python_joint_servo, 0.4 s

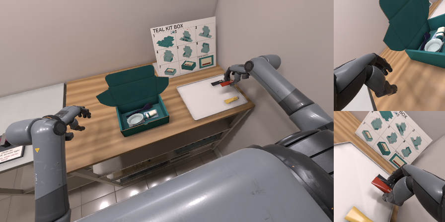R joints -7 60 7 91 66 -52 -10, 513 -566 939, 2 0 -100, 100 5 2, 20, tips 17 26 124, 25 64 124, 6 61 125, -13 41 59. L joints -3 13 -6 123 24 -73 -12, 522 211 962, 14 -5 -99, -89 43 -15, 40, tips 17 -19 123, 26 -75 125, 6 -75 124, -15 -75 121. Torso joints 756. Base. Camera 115 -26 1497, 51 -20 -84, -36 -93 0
right.servo_j([-0.119, 1.043, 0.115, 1.587, 1.155, -0.904, -0.169])
right.gripper.move(0.020)
right.move_thumb(0.017, 0.026, 0.124)
right.move_index(0.025, 0.064, 0.124)
right.move_middle(0.006, 0.061, 0.125)
right.move_ring(-0.013, 0.041, 0.059)
left.servo_j([-0.054, 0.234, -0.107, 2.144, 0.415, -1.273, -0.213])
left.gripper.move(0.040)
left.move_thumb(0.017, -0.019, 0.123)
left.move_index(0.026, -0.075, 0.125)
left.move_middle(0.006, -0.075, 0.124)
left.move_ring(-0.015, -0.075, 0.121)
torso.move(0.756)
base.move(0.000, 0.000, 0.000)

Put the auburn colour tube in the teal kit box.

right.servo_j([-0.196, 1.039, 0.117, 1.813, 1.085, -0.939, -0.061])
right.gripper.move(0.005)
right.move_thumb(0.017, 0.032, 0.122)
right.move_index(0.025, 0.062, 0.124)
right.move_middle(0.006, 0.058, 0.123)
